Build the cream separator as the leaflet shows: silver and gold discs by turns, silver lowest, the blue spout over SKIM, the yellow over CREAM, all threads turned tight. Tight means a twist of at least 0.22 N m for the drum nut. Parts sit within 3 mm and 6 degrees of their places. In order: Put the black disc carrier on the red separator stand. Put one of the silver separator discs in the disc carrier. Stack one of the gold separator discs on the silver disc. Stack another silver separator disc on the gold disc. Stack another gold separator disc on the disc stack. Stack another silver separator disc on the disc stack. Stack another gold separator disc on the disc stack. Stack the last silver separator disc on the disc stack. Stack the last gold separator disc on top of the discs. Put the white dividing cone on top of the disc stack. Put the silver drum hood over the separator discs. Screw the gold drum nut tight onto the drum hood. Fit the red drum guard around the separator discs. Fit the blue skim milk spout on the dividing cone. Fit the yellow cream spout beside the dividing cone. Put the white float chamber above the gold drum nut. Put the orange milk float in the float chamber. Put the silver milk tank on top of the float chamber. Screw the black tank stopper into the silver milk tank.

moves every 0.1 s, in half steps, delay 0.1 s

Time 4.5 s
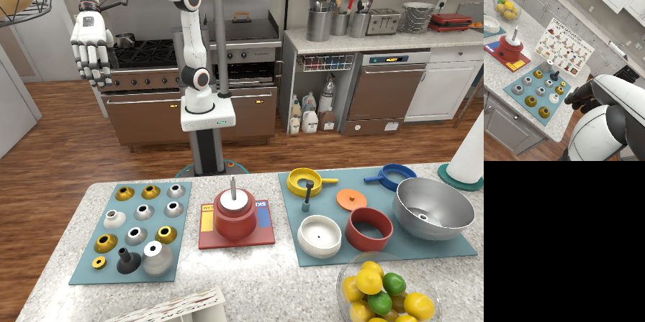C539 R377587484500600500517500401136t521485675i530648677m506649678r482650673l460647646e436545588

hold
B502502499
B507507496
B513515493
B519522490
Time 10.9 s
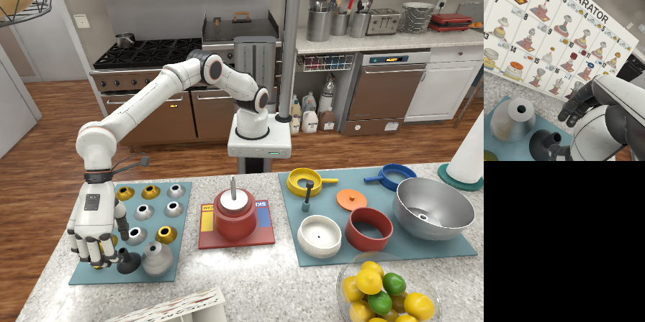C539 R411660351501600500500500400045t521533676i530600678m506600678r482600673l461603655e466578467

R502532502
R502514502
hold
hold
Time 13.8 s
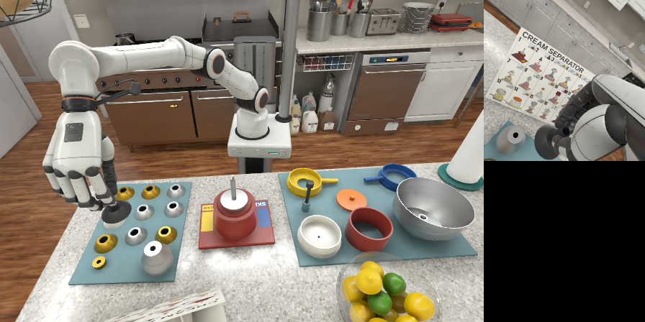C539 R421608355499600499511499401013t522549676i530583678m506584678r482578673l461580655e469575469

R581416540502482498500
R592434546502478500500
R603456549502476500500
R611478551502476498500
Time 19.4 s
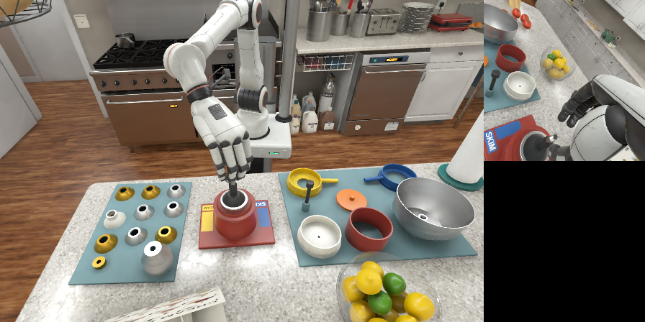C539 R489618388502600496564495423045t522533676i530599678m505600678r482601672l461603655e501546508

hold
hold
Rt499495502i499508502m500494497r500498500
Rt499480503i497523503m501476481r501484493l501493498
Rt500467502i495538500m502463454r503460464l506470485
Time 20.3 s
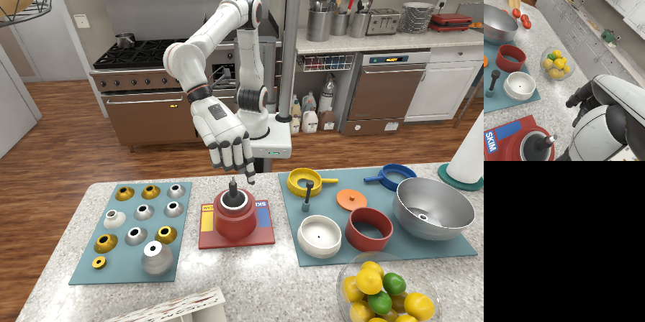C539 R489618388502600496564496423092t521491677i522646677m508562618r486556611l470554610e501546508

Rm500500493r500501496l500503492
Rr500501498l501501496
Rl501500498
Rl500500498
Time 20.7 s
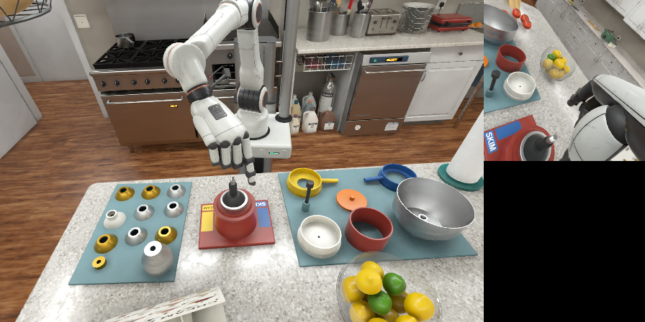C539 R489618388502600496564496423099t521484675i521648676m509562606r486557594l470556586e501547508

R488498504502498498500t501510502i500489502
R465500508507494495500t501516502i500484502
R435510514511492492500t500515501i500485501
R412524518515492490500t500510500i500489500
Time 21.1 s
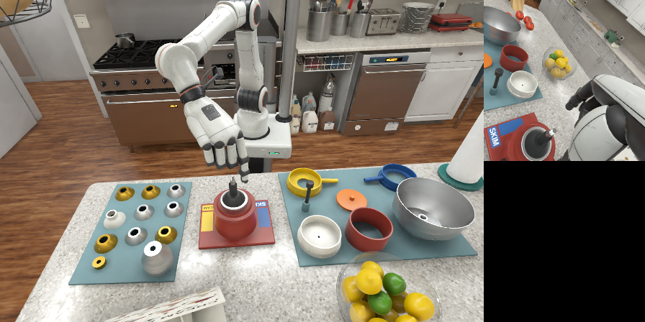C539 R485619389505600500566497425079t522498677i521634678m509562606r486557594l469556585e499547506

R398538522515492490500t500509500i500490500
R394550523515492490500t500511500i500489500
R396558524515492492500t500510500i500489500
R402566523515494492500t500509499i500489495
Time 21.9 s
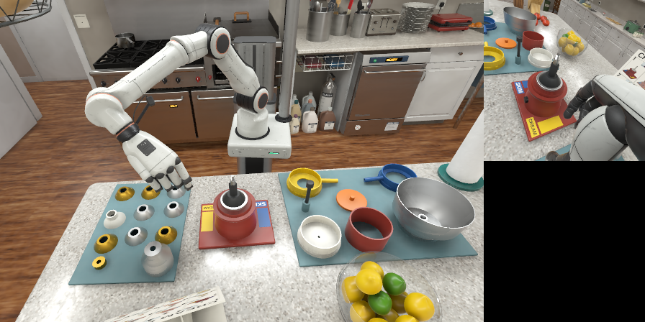C539 R444644399518596520574500432042t522522673i522609672m509562606r486557594l469556585e473563483

R453596511508494499500t500498502
R471586509506496499500t500501499
R486570504504498499500t500503498i500499500
R496546503t500505502i500495499m500500498r500500499l501500498
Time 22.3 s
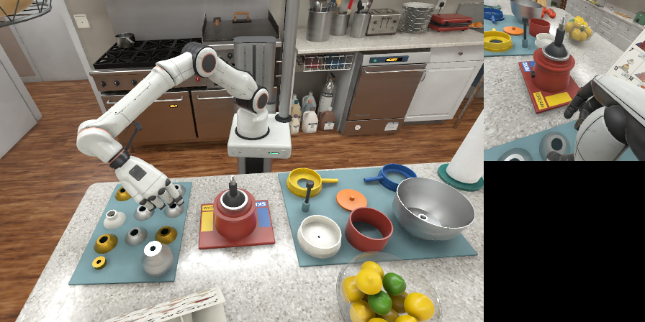C539 R435665401521594527576502435042t522522673i522609671m509562606r486557594l469556585e462575475

R500524502500500502500t500500498i500500499m500500499r500499500l501499500
Rt498499497i500502500m500500501
R502500502t498498496m500500501r500500501
Rt500500497
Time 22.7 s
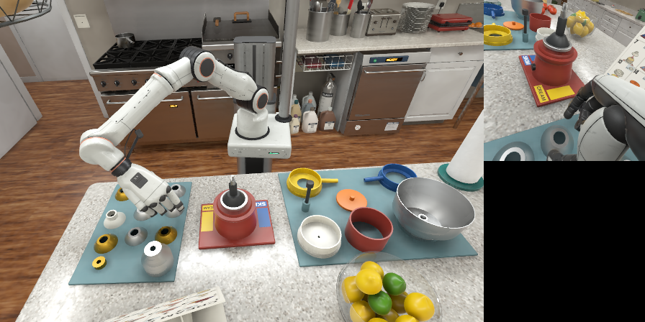C539 R434670401520594527576503435040t521523671i522609670m509562605r486556594l470555585e460578473

hold
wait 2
R502498500
hold
R502498502
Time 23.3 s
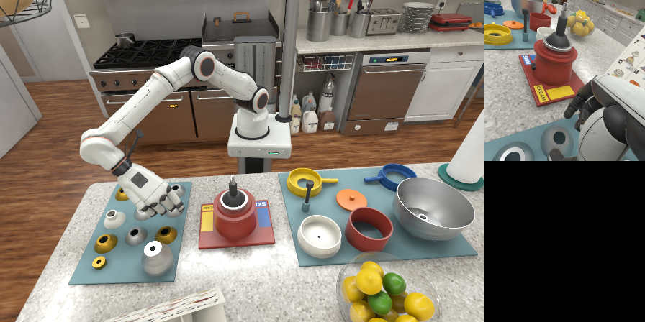C539 R434670401520594527576503435040t522524669i522609671m509562606r486557594l470555585e460577473

hold
hold
R502518502
R503538504
R503544504
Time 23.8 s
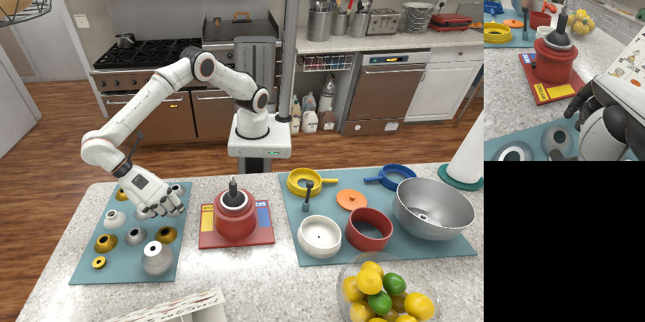C539 R435673401520594527576503435040t522524669i522609671m509562606r486557594l470555585e460578473

R500534502
R500520502
hold
R501510504t499500501
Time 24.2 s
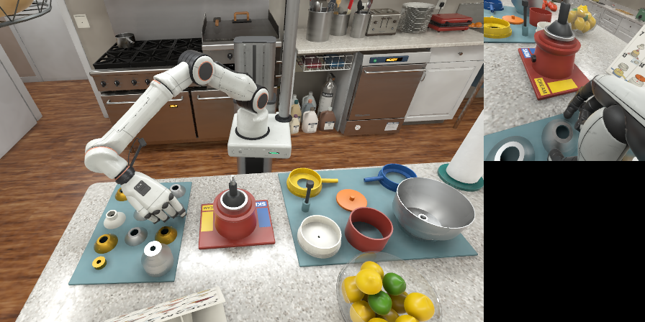C539 R435678401521594527576502435040t522524669i522608670m509562606r486557594l470555585e458580472

Ri498502501
Rt499502497i499498495
R501516504t500505491i500496491
R501520504t500505491i501495491
R502516502t500505491i502496492
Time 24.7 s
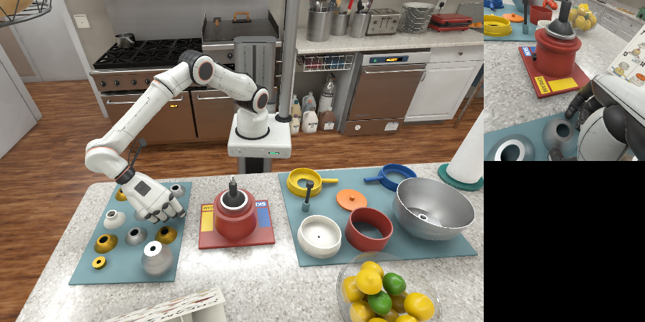C539 R434679401520594527576503435036t523526665i522605664m509562606r486557594l470555585e459580471

R502512502t498504501i500495501m500500499r500500499l500500499
Rt498512501i501486500m500500496r500500496l500501497
Rt499521499i502479498m500499495r500500496l501500496
R503502504t499524495i503478494m500500495r500500496l501501496
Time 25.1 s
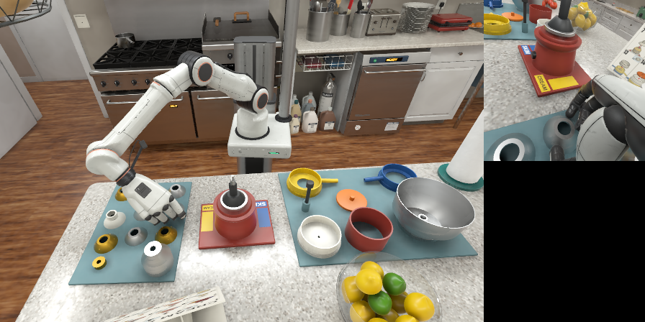C539 R434680401520594527576503435035t524527662i522605662m509562604r486557593l470555584e458581471

R503492504t500525492i504477491m500500495r500500496l501501496
R503478504i504477491m500500496r500500496l501501496
R503460504m500500496r500501496l500501497
R504442501500502500500m500500496r500501496l500501497
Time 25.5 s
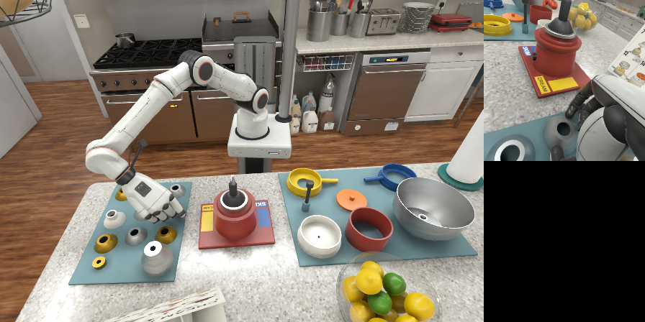C539 R434677401520594527576503435034t524528663i522605662m509562597r486557586l470557578e459579472

R508430501500506500500m500500496r500501496l500501497
R522410497500512498500m501500496r499501496l500501497
R536398494500516498500
R551396490500518500500m500502498r499502498l500501498
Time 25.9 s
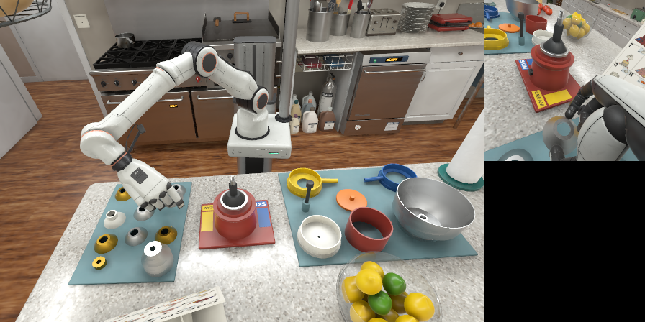C539 R438660400522594525571502430034t524528663i522605662m509562591r486558581l469558574e465570478

R563400486500522500500
R573406485502524500500
R578414484502524498500m500501499r500502499
R586422481500526498500
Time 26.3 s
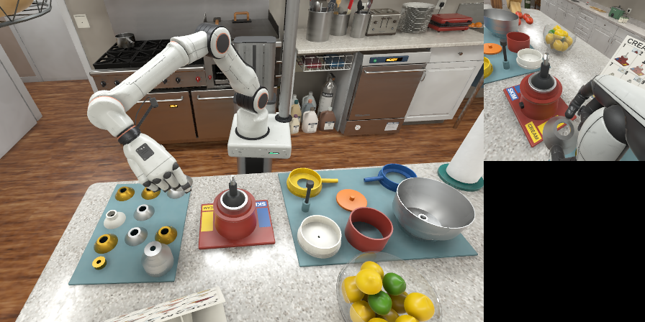C539 R450641397525594523561503420035t524528663i522605662m509564590r486559580l469559573e474561484

R590428480498528500500
R596438479498528500500
R598448479498530498500
R596462479498532498500
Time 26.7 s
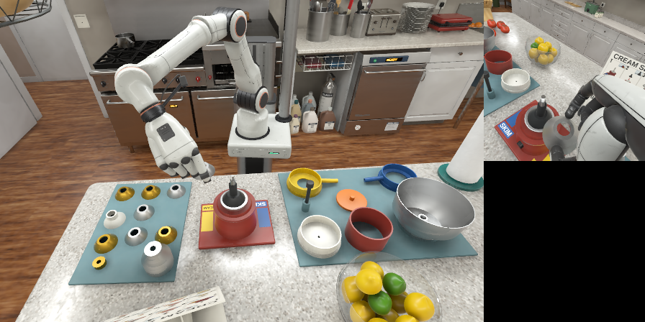C539 R473624391530594516540503408035t524528663i522605662m509564589r486561579l469559572e491550498

R588478482498532500500
R563502488498526500500
R534516495498518498500
R510516500498510498500
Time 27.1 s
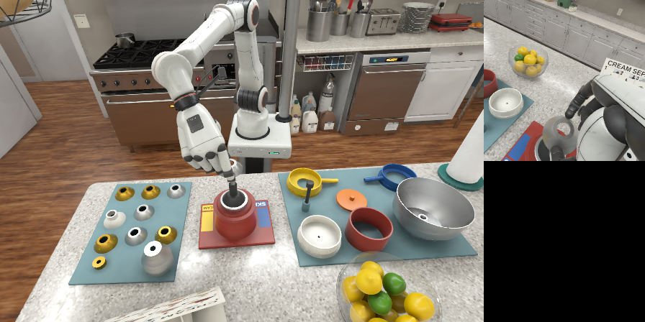C539 R489621387533594510521503402035t524528663i522605662m509564589r486561579l469559572e498547505

R502506502
hold
hold
hold
hold
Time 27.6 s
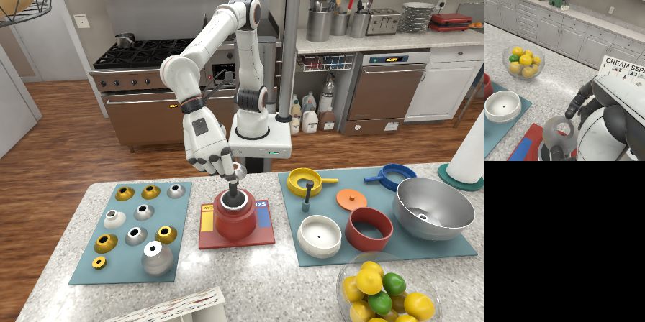C539 R490623387534594508517502401035t524528663i522605662m509564589r486561579l469559572e500547507

R498498502
R496500503
hold
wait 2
R498520500503500504500
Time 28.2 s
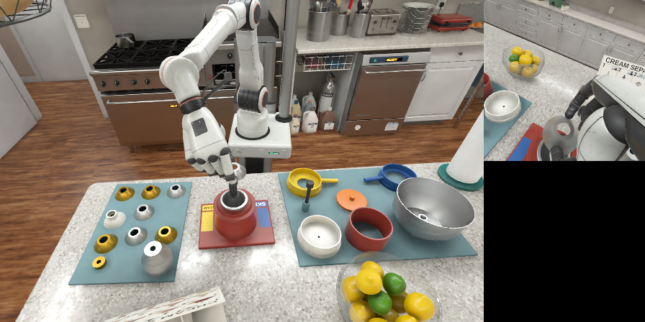C539 R490623387534594508517502401035t524528663i522605662m509564589r486561579l469559572e499547507

R494542499505500505500
R496556499
R498560500
R500548502
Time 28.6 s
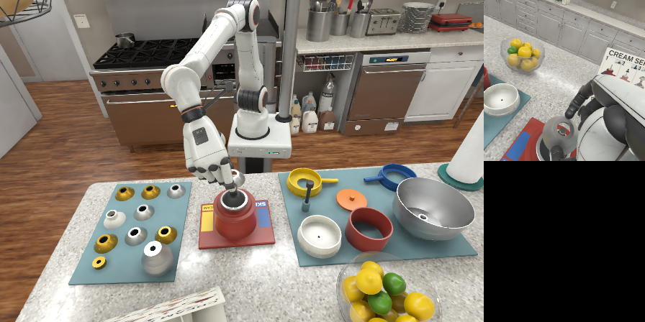C539 R489633386532594511517505402035t524528663i522605662m509564589r486561579l469559572e498548503

R501536504
R500534502
R498540502
R500540502
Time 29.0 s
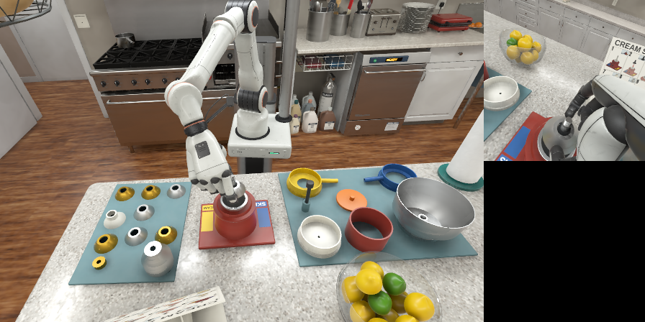C539 R489641386532594511517505402035t524528663i522605662m509564589r486561579l469559572e497548502

R501534504
R500518502
hold
hold
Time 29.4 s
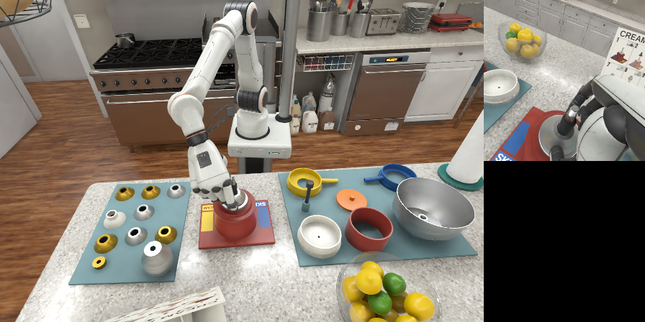C539 R489648386532594510517505402035t524528663i522605662m509564589r486561579l469559572e496549500

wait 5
Rt501513497i502488497
R500500502t500501500i500499500
R500502502t500499502i500501502
Rt499498504i499502504
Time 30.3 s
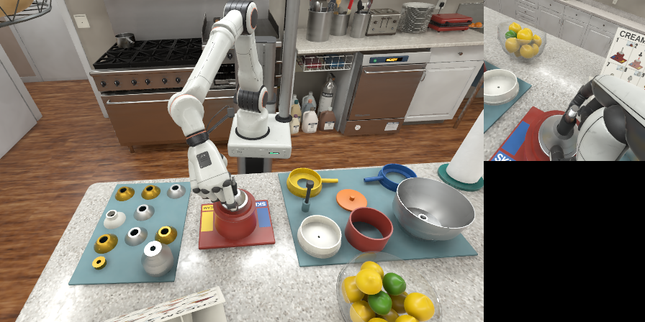C539 R489648386531594510517505402035t524528663i523605663m509564589r486561579l469559572e497549500

Rt500497506i500502505
R500496502t500497506i500502505
R501484504t499497505i500503505
R503466504t500500502
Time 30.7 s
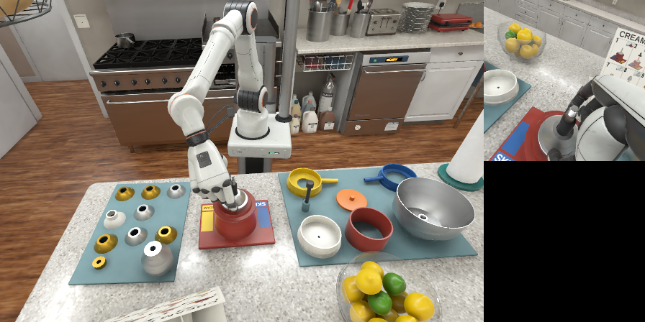C539 R489648386531594510517505402040t524524669i522607668m509564589r486561579l469559572e497549500

R500442502t500501499m500499503r500499502l500499502
R500426502t499501498i499500500m500498509r500499505l501498505
R500416502m500497511r500498505l500498504
R500416502t498500499m500499510r500498508l501498507
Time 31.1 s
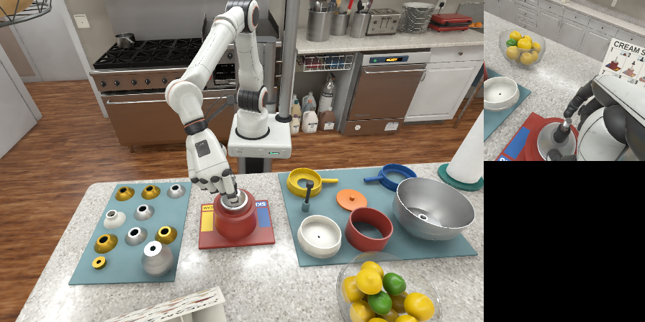C539 R489635386531594510516505401040t523524670i521609671m509562596r486559583l469557576e499547505

R500422502m500500507r500500506l500500505
R494436501502502500500r500501505l500500504
R473468496500514498500r500500503l501500502
R448500492500530498500m500500501l501500502
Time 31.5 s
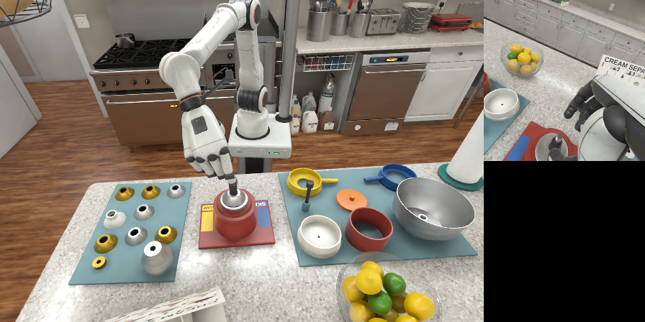C539 R489620386531595510516505401040t521524669i521609671m509562604r486559590l469557582e499547506

R425526489500538498500r500499502l501500502
R411542488498538500500r500499502l500499502
R403554485498538500500
R404558485498536500500
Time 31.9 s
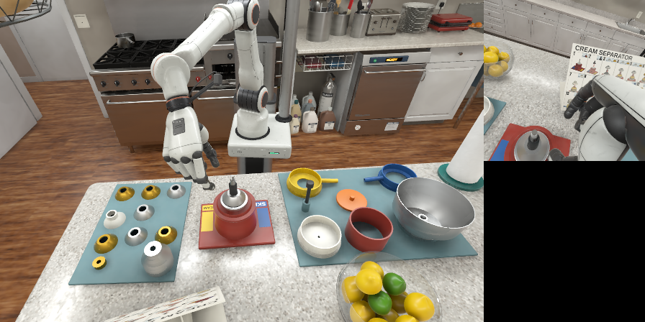C539 R474624383534594501490505401040t521524669i521609671m509562605r486558593l470556584e498547506

R409564486498536502500l501500500
R413568485498534502500
R417570487496534503500
R419578488497534505500
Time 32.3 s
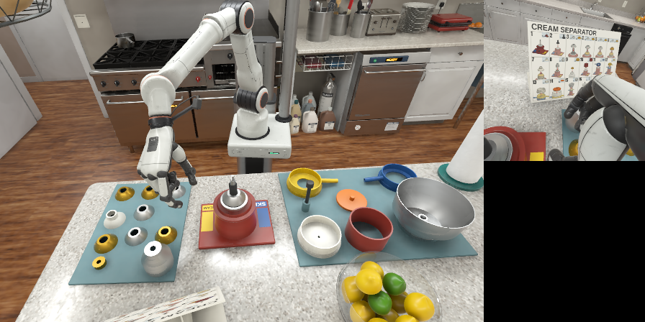C539 R454638379534594492465505406040t521524669i521609671m509562605r486557594l470555585e492549501

R427584489499532504500
R438588491498530502500
R455584495498524502500
R471576498499520504500
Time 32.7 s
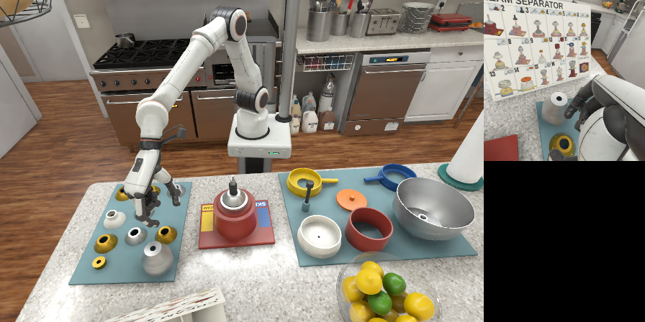C539 R437656376531594484444504417040t521524669i521609671m509562605r486557594l470555585e486553493

R486556500499514504500
R496536503499508504500
R500518502
hold
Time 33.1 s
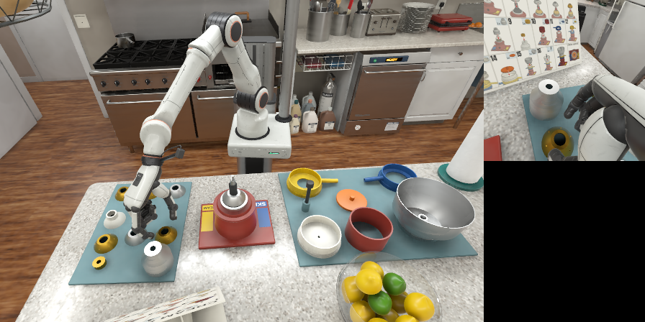C539 R433669375528594480436503423040t521524669i521609671m509562605r486557594l470555585e483556489

hold
R501498504
R501502504
R498518502
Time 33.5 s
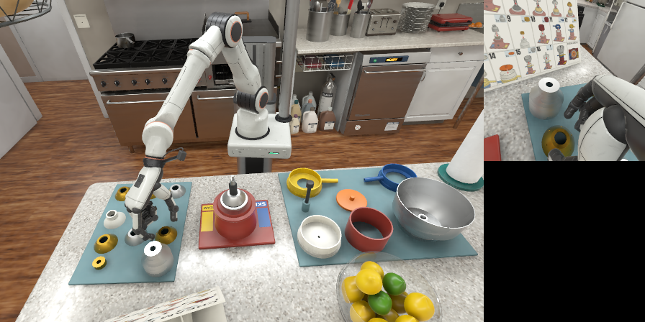C539 R433670375527594480435503424040t521524669i521609671m509562605r486557594l470555585e483556489

R498538502
R498546502
R498538502
R501520504
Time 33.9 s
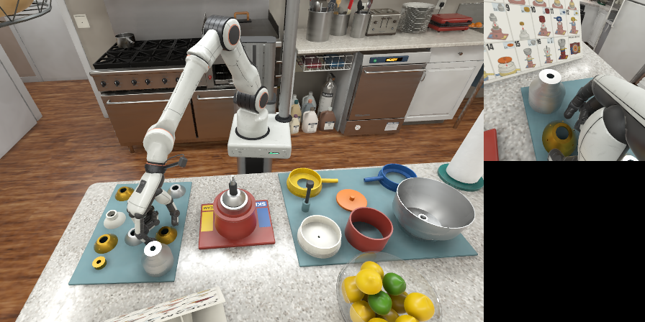C539 R432677375527594480436503424040t521524669i521609671m509562605r486557594l470555585e480558485

hold
hold
R505518503t500501497i500498495
R505524503t500504491i500496491
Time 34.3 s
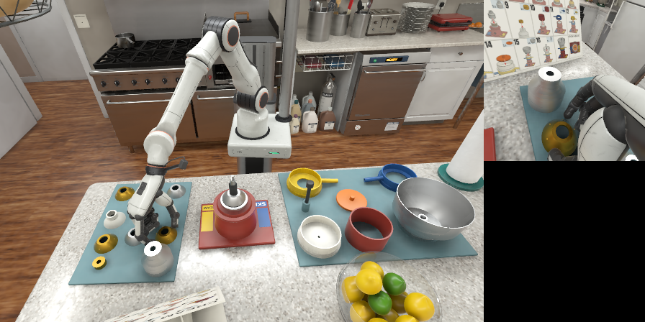C539 R432678375527594479436502424039t522524669i522608670m509562605r486557594l470555585e480558485

R502526502t500505491i501495491
R502520498t499505491i501496492
R502514502t498505501i500496501
R502508502t498513500i501487500m500500496r500500497l500501497
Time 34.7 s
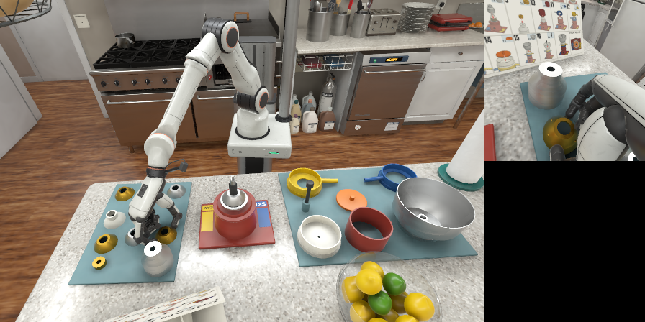C539 R432680375528594480436503424035t524527660i522606660m509562605r486557594l470555585e480559484

R502498502t499521498i503479497m500499495r500500496l501500496
R502490502t499524495i503477494m500500495r500500496l501501496
R502476502t500524493i504477492m500500495r500500496l501501496
R502458502m500500496r500500496
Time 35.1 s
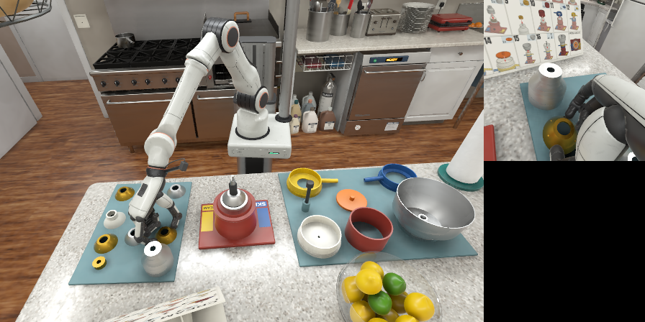C539 R432679375527594480435503424034t523527663i522605663m509561600r486557590l470556581e480558485

R504442501500498500500t501525491m500500496r500501496l500501497
R509428503500494500500m500500496r500501496l500501497
R521410505500490500500m500500496r499501496l500501497
R536398509500488498500m500500496r499501496l500501497
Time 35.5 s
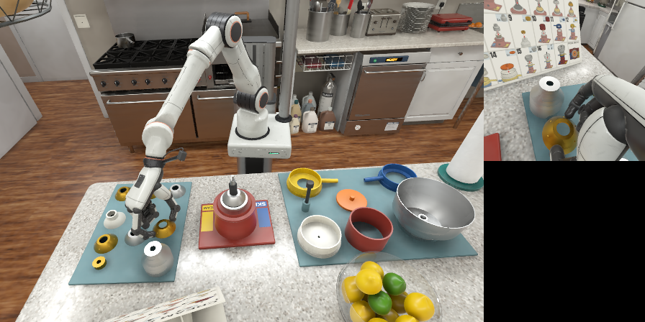C539 R433668375528594480437502423034t524528663i523605663m509562595r486558585l470558576e484555490

R552394512500486500500
R563398514500482500500m500502498r500502498l500501498
R573408515502480498500
R582416518502480498500
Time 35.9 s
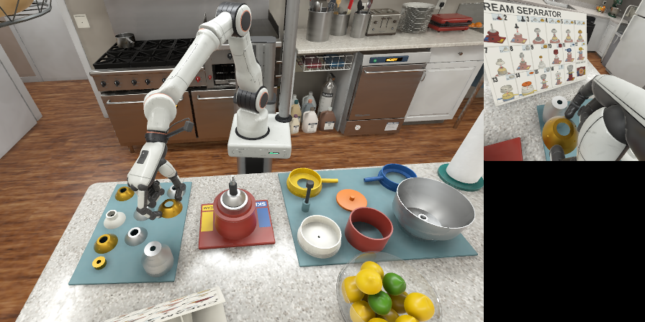C539 R446643378529594483446501416035t523528662i523605663m509563590r486560581l469559573e494548503

R590420518502480498500m500501499r499502499
R596428519502478498500
R598438521502476498500
R604446520502474498500
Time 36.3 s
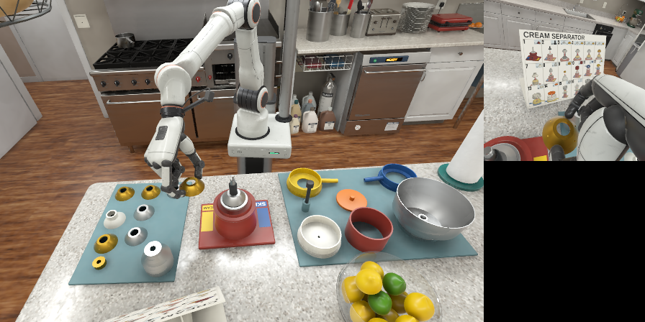C539 R463629381531594487458502409035t523528662i523605663m509564589r485561580l469560573e500546510

R600462521502474498500
R592480518502474498500
R567502514502478498500
R538518508499484496500
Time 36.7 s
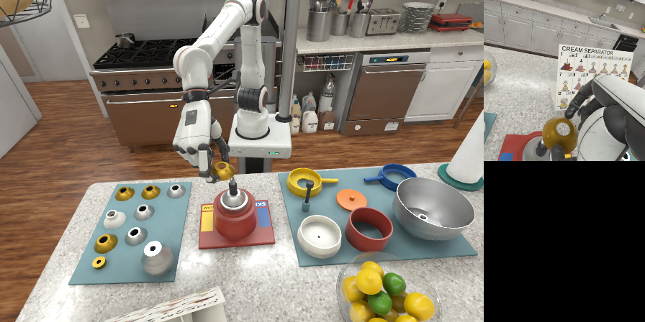C539 R484620386532594493475502403035t523528662i523605663m509564589r485561580l469560572e505545518

R517516503499492496500
hold
R500500502
hold
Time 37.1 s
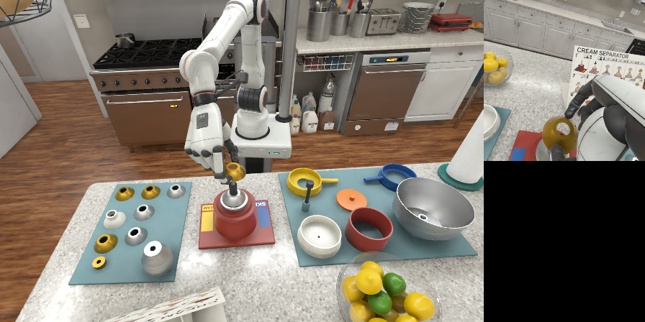C539 R489623386534594496482502402035t523528662i523605663m509564589r485561580l469560572e505545518

hold
hold
R498520502504500499500
R496542503508500499500t502524492
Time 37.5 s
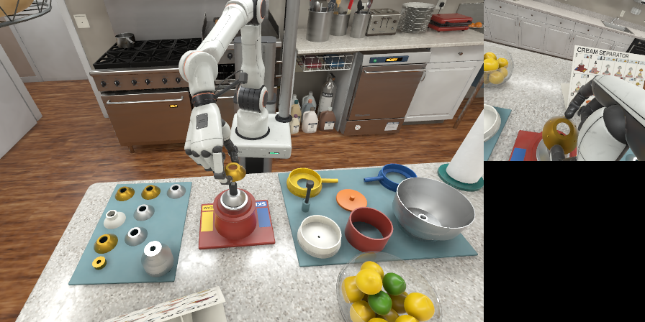C539 R489624387534594497482503402035t523528662i523605663m509564589r485561580l469560572e505545517

R496556501
R498556500
R498546502
R498534502
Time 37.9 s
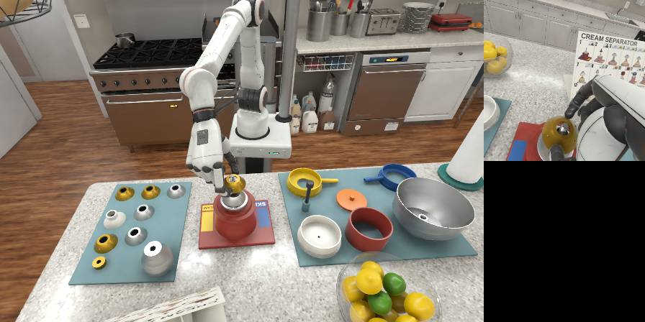C539 R489635387535594500482506402035t524528663i523605663m509564589r485561580l469560572e503546514

R500534502
R500538502500500500500
R500538502
R500532502
